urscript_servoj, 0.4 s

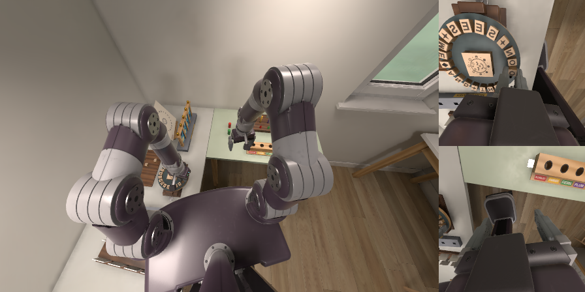R joints 4 4 39 110 0 27 -4, 358 -208 1008, 0 0 -100, 0 -100 0, 94. L joints -18 21 48 112 7 0 -17, 299 112 888, 0 0 -100, -48 -88 0, 16. Torso joints 784. Base. Camera 8 -16 1645, 50 -12 -86, -23 -97 0
servoj([0.0650, 0.0711, 0.6788, 1.9259, 0.0005, 0.4666, -0.0655]) # right
rq_move(0) # right
servoj([-0.3132, 0.3612, 0.8307, 1.9538, 0.1191, -0.0054, -0.3016]) # left
rq_move(212) # left
set_torso([0.784])
set_base([0.000, 0.000, 0.0000])

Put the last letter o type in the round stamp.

servoj([-0.3111, 0.3455, 0.9031, 1.8928, 0.1064, -0.0009, -0.2916]) # left
rq_move(255) # left
set_base([0.000, 0.000, -0.0006])
